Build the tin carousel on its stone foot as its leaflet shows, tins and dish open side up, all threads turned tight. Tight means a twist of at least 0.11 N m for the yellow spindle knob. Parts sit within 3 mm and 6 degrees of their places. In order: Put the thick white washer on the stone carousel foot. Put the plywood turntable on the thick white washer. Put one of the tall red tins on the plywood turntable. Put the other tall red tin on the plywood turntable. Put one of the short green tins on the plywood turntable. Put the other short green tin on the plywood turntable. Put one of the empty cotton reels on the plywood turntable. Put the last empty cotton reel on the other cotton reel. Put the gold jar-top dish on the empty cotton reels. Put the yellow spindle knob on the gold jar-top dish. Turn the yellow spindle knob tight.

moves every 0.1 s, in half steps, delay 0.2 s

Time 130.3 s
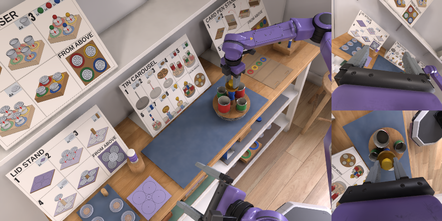C552 R537746470500600500557500418037e621692477 L487673328430526566553456573094e565681221

hold
R500502500
hold
hold
hold
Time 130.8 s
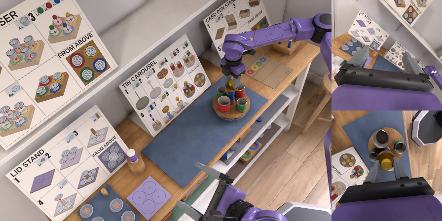C552 R537746470500600500557500418037e621692477 L487673328430526566553456573094e565681221

R507478507502498504500
R516456516507496507509
R532448535516490514500
R546456551522486520507
R557466564527482525500e594568492
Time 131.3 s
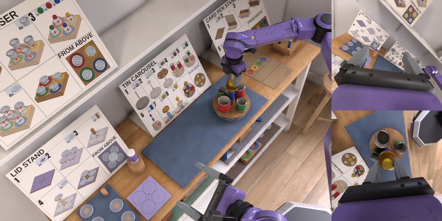C552 R538743471498600502558502418047e623692478 L486673328430526566553456573094e565681221

R560472570529480527507e601572483
R562474572531480529500e601574471
R562476572531480527507
R560474566531480527500
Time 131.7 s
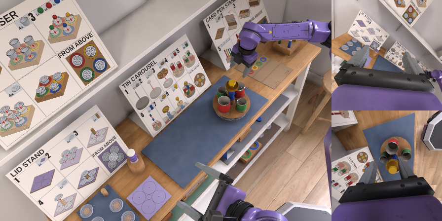C552 R547736481483597514564522426061e637702476 L487673328430526566553456573094e565681221

R555476562529480525503
R546480553525484521500
R537486540518488516500
R521492524
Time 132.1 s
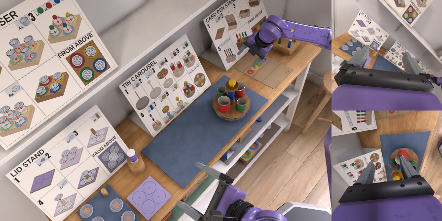C552 R557732492465589528566545440071e654715469 L487673328430526566553456573094e565681221

hold
hold
hold
hold
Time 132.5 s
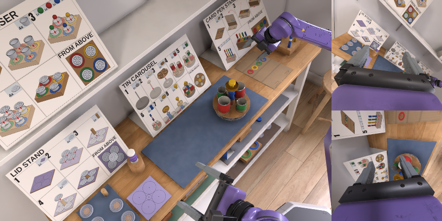C552 R562730498457584533566554448071e659720464 L487673328430526566553456573094e565681221

hold
hold
hold
hold
